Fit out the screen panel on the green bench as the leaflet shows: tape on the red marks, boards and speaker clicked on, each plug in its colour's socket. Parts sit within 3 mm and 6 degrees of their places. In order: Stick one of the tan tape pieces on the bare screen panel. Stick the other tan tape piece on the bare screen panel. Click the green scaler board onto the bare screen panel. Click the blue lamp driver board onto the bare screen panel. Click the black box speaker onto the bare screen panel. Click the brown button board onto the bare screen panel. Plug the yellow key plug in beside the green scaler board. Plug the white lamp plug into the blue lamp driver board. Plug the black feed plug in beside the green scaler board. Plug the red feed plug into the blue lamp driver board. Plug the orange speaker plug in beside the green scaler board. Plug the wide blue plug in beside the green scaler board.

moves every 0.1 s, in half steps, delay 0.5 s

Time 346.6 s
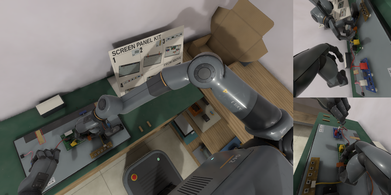C563 R464681281506595470401502486003t517530608i525556610m506544569r487541560e555582314 L430663259444566550448519417012t517474608i526433609m506457575r487460567e495633144

R502486499529496515500t502505499m500500498
R500490497531496515500r500500499
R499492498533496517500m500501500r500500501
R499494498533496517500
R500496497533496517500
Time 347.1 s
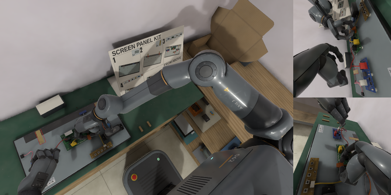C563 R464678281503597477401500486003t516530608i525556610m506544566r487542559e556579315 L430663259444566550448519416012t517474608i526433609m506457575r487460567e495633144

R500496497533496517500e492496491
R500498497534496516500
R499498496534496516500
R499500498533496517500e493512495
R502500499533496517500e498534507
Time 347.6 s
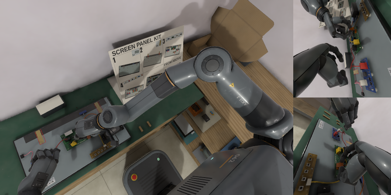C563 R463676282487599506403489480004t516530608i525556610m506545566r487542559e558578317 L430663259444566550448519417012t517474608i526433609m506457575r487460567e495633144

R502502499533496517500t501506498e502542512
R500504497534496516500e499548508
R499506498534496516500t501507497m500500499r500500499e498550507
R499502498531496515500t502505498i500495497e498544504
R502504499524496513500
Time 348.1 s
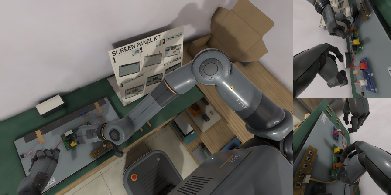C563 R462675282471589535406481472004t517530608i525556610m506545566r487542559e555580315 L430663259444566550448519416012t517474608i526433609m506457575r487460567e495633144

R500504500518498509500t502506498i500494496e497526497
Rt501505498i499494497m500500501
hold
R500498500501500502500r500500501
hold
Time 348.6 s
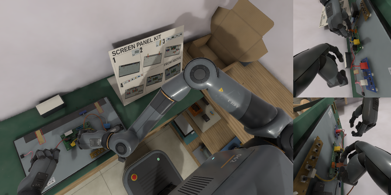C563 R462675282457569558411477461003t516530608i525556610m506545565r487542558e555592315 L430663259444566550448519416012t517474608i526433609m506457575r487460567e495633144

hold
R503504497502502506500e500520500
R505506496505504512500e504532502
R505506496504504507500e504532502
R502506499i500495497m500499501
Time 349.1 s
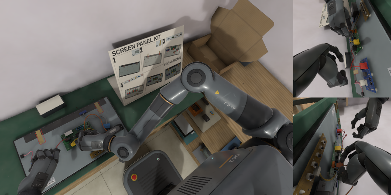C563 R461675283454564562412476459004t516530608i525556610m506545566r487542558e555594315 L430663259444566550448519416012t517474608i526433609m506457575r487460567e495633144

R500506500
R500506500t502505499r500499501
Rm500500501
R501504502i500494497
Ri500493496m500501499r500501499
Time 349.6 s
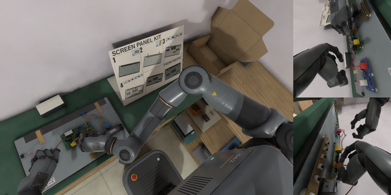C563 R462676282453561564412472461004t516530608i525556610m506545566r487542559e555599316 L430663259444566550448519416012t517474608i526433609m506457575r487460567e495633144

Rt502506498
Rt502508498i499491495m500501498r500501498
R500504503500496500500t502511496i499488493
Rt503512495i499487492m500500498
R501504504500502500500r500500499
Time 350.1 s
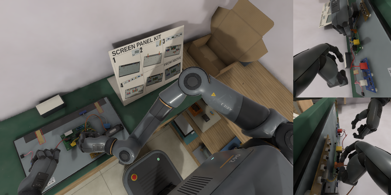C563 R462676282453560564412472461003t516530608i525556610m506544567r487541560e555600315 L430663259444566550448519416012t517474608i526433609m506457575r487460567e495633144

R501506502500508500500
R501506502500502500500e505516503
R501506502500494500500e512514511
R501506502500498500500e513520510
R500508503499506498500e507524502
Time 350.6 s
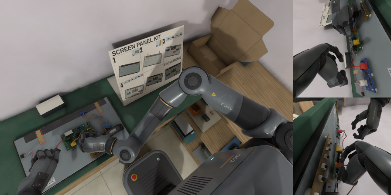C563 R462676282452560564413472460003t516531607i525556610m506545564r487542557e555600316 L430663259444566550448519416012t517474608i526433609m506457575r487460567e495633144

R500508503499504498500e503516500
R501508502500498500500
hold
hold
hold
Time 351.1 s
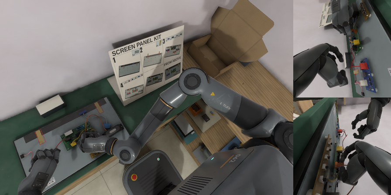C563 R462677282453560565412472462003t516531607i525556610m506545564r486542557e557604317 L430663259444566550448519417012t517474608i526433609m506457575r487460567e495632144

R500508503500496500500t504513495i499485490
R501508502500492500500t504516494i499483489
R500508503498502501500i499483488
R498510504498512501500
R500510503498502501500
R500510503498490501500
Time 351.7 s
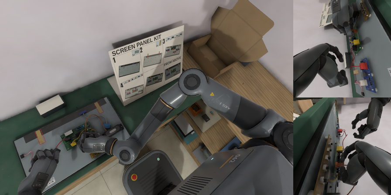C563 R462677282452560564412472461003t515531607i525556610m506545564r486542557e558605317 L430663259444566550448519417012t517474608i526433609m506457575r487460567e495633144

R500510503497498500500
R500510503497508500500
hold
R500510503502498499500
hold
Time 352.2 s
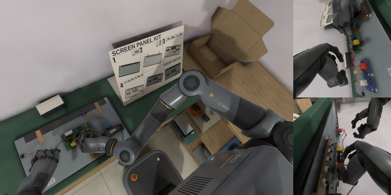C563 R462677282451560563413470461003t515531607i525556610m506545564r486542557e558606318 L430663259444566550448519417012t517474608i526433609m506457575r487460567e495633144

hold
hold
R500510503499496498500t506518492i498481486
R498512501499494498500i498480485e501498502
R497512503500502500500e494502492
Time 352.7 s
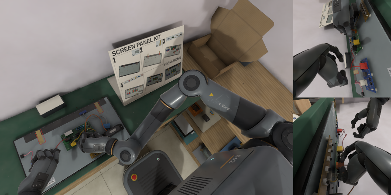C563 R462677282451560564413469462002t514531607i525556610m506545564r486542557e558607317 L430663259444566550448519417012t517474608i526433609m506457575r487460567e495633144

R498512504500510500500
R498514504499504498500
R500514503499492498500
R500512503500496500500
R500510503500506500500
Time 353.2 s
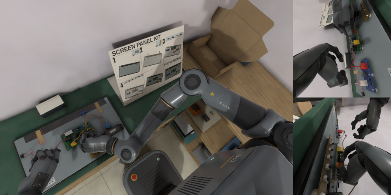C563 R462677282450560563413469461003t514531607i525556610m506545564r486542557e558606317 L430663259444566550448519417012t517474608i526433609m506457575r487460567e495633144

hold
R500510503500498497500t507519492
hold
hold
hold
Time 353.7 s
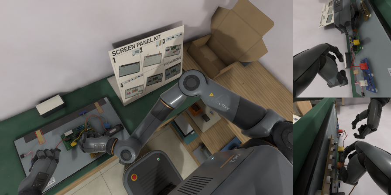C563 R462678282451560564413469462002t514531607i525556610m506545564r486542557e558607317 L430663259444566550448519416012t517474608i526433609m506457575r487460567e495633144

R500506503500500497500t506514494i499484489
R500502503502500496500t502505498i500494497
R498500501t500499500i500501500
R498498501502500499500t500498500
R500498503t500498500i500503500
R500496500t500497500i500503500
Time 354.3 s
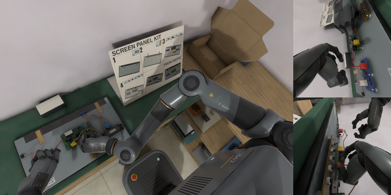C563 R462678282451560563413470462002t514532607i525556610m506545564r486542557e558607317 L430663259444566550448519417012t517474608i526433609m506457575r487460567e495633144

R503488495t500495500i500507499m500500502r500499501e498488501
R510476487t502496500i501508499m500499505r500499505e496478501
R518460474t502499500i500505499m500500506r500498506
R522448468500498500500t502502500m500500506r500498506
R527444477494492502500m500500506r500499505
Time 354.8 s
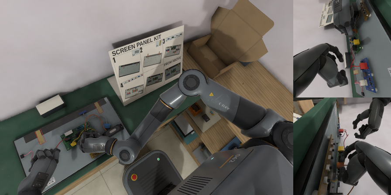C563 R462678282452560564412472461006t515529607i525558611m506545564r486542557e558606317 L430663259444566550448519416012t517474608i526433609m506457575r487460567e495633144

R530448493490486506500r500500504
R531462508484480509500m500500503e552472545
R530478519481474511500e567482551
R529488525479472512500m500500501e577500550
R530492527478472511500e580512545
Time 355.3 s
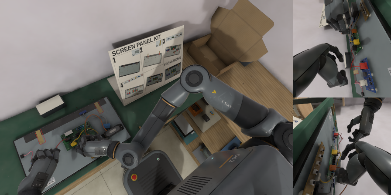C563 R466668276451561563413471460012t516526607i526565609m506544571r487540563e559599320 L430663259444566550448519417012t517474608i526433609m506457575r487460567e495633144

R529492528478472511500e583516539
R528496526481472511500e581528531
R521496522484478509500
R516500515488486505500
R508504509
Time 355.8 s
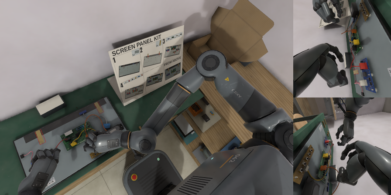C563 R474660279434564540426456448011t517528607i526565609m506544575r487540567e577596333 L430663259444566550448519417012t517474608i526433609m506457575r487460567e495633144

hold
R498502501500498500500
hold
R501500502
hold
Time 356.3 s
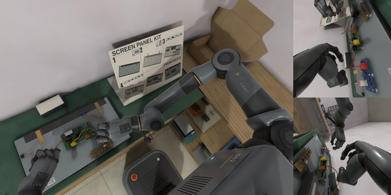C563 R479659283424563517440443443011t517528607i526565609m506544575r487540567e592601338 L430663259444566550448519417012t517474608i526433609m506457575r487460567e495633144

hold
L507492515493504498500t501506500i501494500
L516484531486510493500t501507500i501493500
L525476545478514490500t500506500
L530474553473518486500
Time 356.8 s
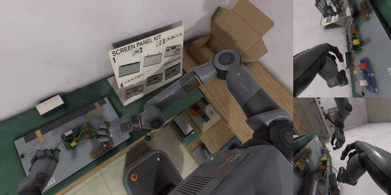C563 R479659284424563516441443442011t517528607i526565609m506544575r487540567e592601338 L430663259444566550448519416012t517474608i526433609m506457575r487460567e495633144

L532474557471518485500
L535480557471518485500
L538484554471520485500
L538488551473520486500
L541492552473518486500
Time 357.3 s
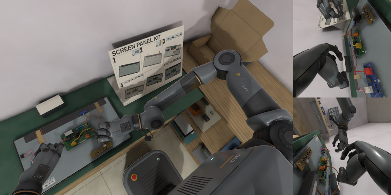C563 R479659284424563516441443442011t517528607i526565609m506544575r487540567e592601338 L434659266452575545443512419022t517480608i526427609m506457575r487460567e481627149

L543496550471518485500
L541498549471520485500
L541500552473520486500
L544500552474518485500
L546500551473518486500
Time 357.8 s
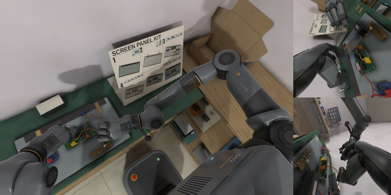C563 R479659284424563517441443442011t517528607i526565609m506544575r487540567e592601338 L444656281469591529430499429023t517480608i526427609m506457575r487460567e460616168

L543500550473518486500
L544502552473520486500
L546506548473520486500
L548510544473518486500
L550520537471518488500
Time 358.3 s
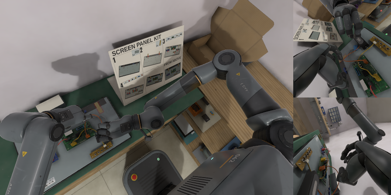C563 R479659284424563516441443442011t517528607i526565609m506544575r487540567e592601338 L456656294486599507418492443023t517480608i526426609m506457575r487460567e451619195

L550532525473518486500
L548544507477514488500
L545554491482512491500
L537556482486510493500
L532552478490508495500
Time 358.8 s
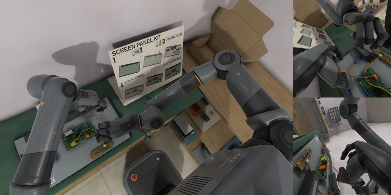C563 R479659284424563516441443442011t517528607i526565609m506544575r487540567e592601338 L469658306498598481408491461023t517480608i526426609m506457575r487460567e454622224

L523538483492504496500
L515526490495502497500
L509514495
L503504497
hold
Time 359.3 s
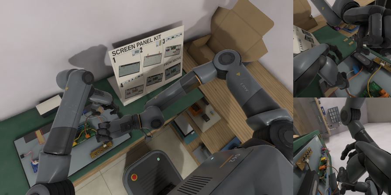C563 R479659284424563516441443442011t517528607i526565609m506544575r487540567e592601338 L481671305504593463403494475023t517480608i526426609m506457575r487460567e459628231

hold
L499518498
L497534497
L499534496
L499524498
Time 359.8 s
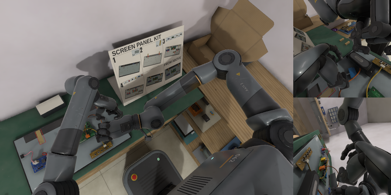C563 R479659284424563516441443442011t517528607i526565609m506544575r487540567e592601338 L484676303505591460403495476023t517480608i526426609m506457575r487460567e460629231

L497514497498498501500
L493506495
L491504492494500500500
L489502491492500499500
L490502488492500499500
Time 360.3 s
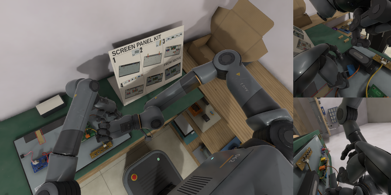C563 R479659284424563516441443442011t517528607i526565609m506544575r487540567e592601338 L483682302505591460403495476023t517480608i526426609m506457575r487460567e461632231

L493500485493500501500
L497500484493502501500
L501502486493500498500
L502502493494500500500
hold
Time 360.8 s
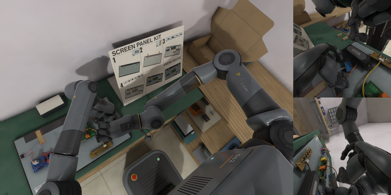C563 R479659284424563516441443442011t517528607i526565609m506544575r487540567e592601338 L481684300505589456403494476023t517480608i526426609m506457575r487460567e461631231

L500502497500500500500
hold
Lt501501501
L500500497503496500500
L502500496508494501500
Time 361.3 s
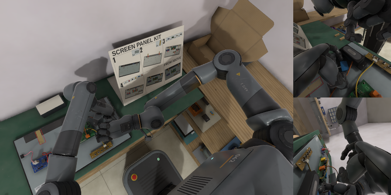C563 R479659284424563516441443442011t517528607i526565609m506544575r487540567e592601338 L481684297505587451403492477022t517480607i526427609m506457575r487460567e461631231

Lt501501500
hold
hold
hold
Lt500495500i499505500
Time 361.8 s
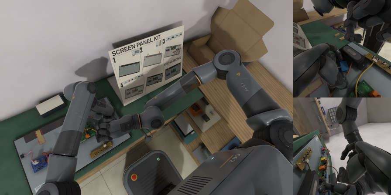C563 R479659284424563516441443442011t517528607i526565609m506544575r487540567e592601338 L481684297506588452404493475023t517481608i526427609m506457575r487460567e460632229

hold
Li500505500
Lt500497500i500505500
Li500505500
Lt500501500i500502499
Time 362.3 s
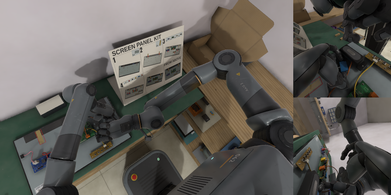C563 R479659284424563516441443442011t517528607i526565609m506544575r487540567e592601338 L481684297506589454404493474023t517481607i526427609m506457575r487460567e460632228

Lt500497499i500505498m500500498r500500498
Lt500494498i499507497m500500497r500500497
hold
Lt500495499i499505498m500500497r500500497
Lt501498500i500504499m500500497r500500497
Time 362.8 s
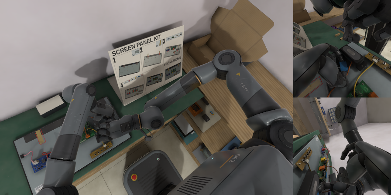C563 R479659284424563516441443442011t517528607i526565609m506544575r487540567e592601338 L481684297506589454404493474017t517478608i526433610m506457575r487460567e460632228

Lm500500497
Lm500500497r500499498
Lt500497499i499506498r500499498
Lt500496499m500500498
Lm500500498r500499498
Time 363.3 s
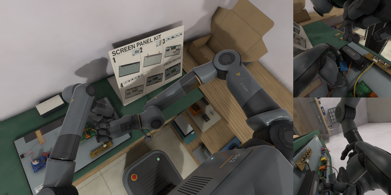C563 R479659284424563516441443442011t517528607i526565609m506544575r487540567e592601338 L481684296506589454404493474015t517476608i526433609m506457571r487460562e460632228

Lt500495498i499507497m500500497r500499498
Lr500499498
Lm500499498r500499498
L501498502t501494498i500508497
L500492503m500499499
L498482507t501495498
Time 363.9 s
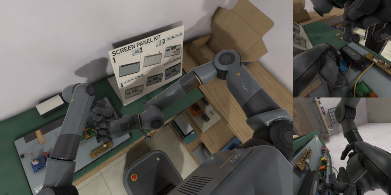C563 R479659284424563516441443442011t517528607i526565609m506544575r487540567e592601338 L481684297506589454404493474015t517476608i526433610m506456567r487458559e460632228

L495474510501498502500t501497499i500506498
L492468515503496500500t501498499i500505498m500500501r500500501
L490464519506496500500m500500502r500501502
L483462523506494500500m500500503
L477464525504492502500r500501502e492476515
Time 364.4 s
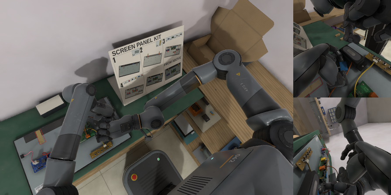C563 R479659284424563516441443442011t517528607i526565609m506544575r487540567e592601338 L481683297506589454404493474015t517476608i526433610m506455564r486457557e460631228

L467470526503490500500
L457476526503488500500
L448482523500486500500
L442490518498482501500
L441500508497480500500
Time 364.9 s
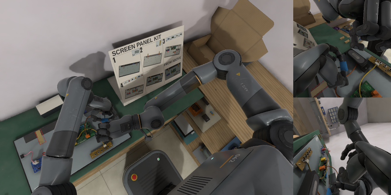C563 R479659284424563516441443442011t517528607i526565609m506544575r487540567e592601338 L477673302507591458405494469015t517476608i526433610m506455566r487458559e458627231

L442508497496478498500
L446514486493476498500
L451520476493474498500
L460522471493476498500
L466522469492478496500
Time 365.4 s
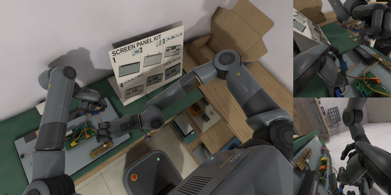C563 R479659284424563516441443442011t517528607i526565609m506544575r487540567e592601338 L464668308513591460410494456015t517476608i526433610m506455567r487458560e458622235

L476520468490484495500
L490518469490490495500
L502516472490494495500
L509514474490498495500
L512512477492500494500
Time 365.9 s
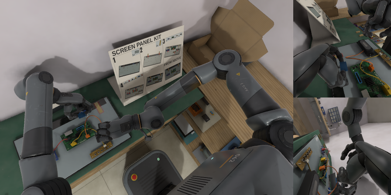C563 R479659284424563516441443442011t517528607i526565609m506544575r487540567e592601338 L452673302525587459422493438015t517476608i526433610m506455567r487458560e456623230

L510510478493500495500
L508506485495500497500
hold
hold
L500500500
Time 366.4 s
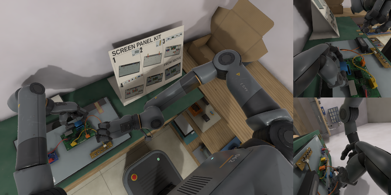C563 R479659284424563516441443442011t517528607i526565609m506544575r487540567e592601338 L451677294533582453427491433015t517476608i526433610m506455567r487458560e456626225

hold
L499502498m500501501r500500501
L499506498496500501500
L502508499494500500500
L500508500496500498500m500500501
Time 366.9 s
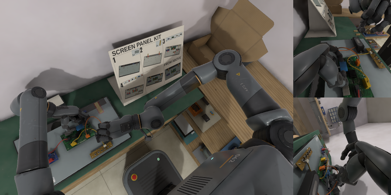C563 R479659284424563516441443442011t517528607i526565609m506544575r487540567e592601338 L452678292534580451426491433015t517476608i526433610m506455567r487458560e456626224

L498508501
L498508501
L498510501497500500500
L498512501
L497514503
hold
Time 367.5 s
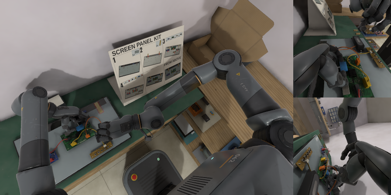C563 R479659284424563516441443442011t517528607i526565609m506544575r487540567e592601338 L452680292535578448426489433015t517476608i526433610m506456568r487458560e456627226

hold
hold
L498512501i500504499m500500501r500500501
L498510501t499499500i500502500m500500503r500501503
Lt499500500i500499500m500500505r500501505
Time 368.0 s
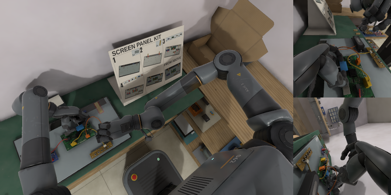C563 R479659283424562516441443442011t517528607i526565609m506544575r487540567e592601338 L452680292535578448426489434015t518476608i526433609m506456568r487458560e457627227

Li500499500m500500506r500501505
Li500499500m500500504r500500505
L498510501499500498500i500499501r500500504
Lr500499504
hold
L501508502t498503500i500496501
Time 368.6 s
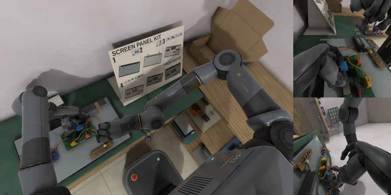C563 R479659283424563516441443442011t517528607i526565609m506544575r487540567e592601338 L452680292535578448426489433016t518476608i526432608m506456573r487460564e457627227

L501506502t498504500i500495501
L500504500t498504500i500494501
Lt498504501i500498500r500499502
Li500501500
L500506500500504500500t498503501r500499501
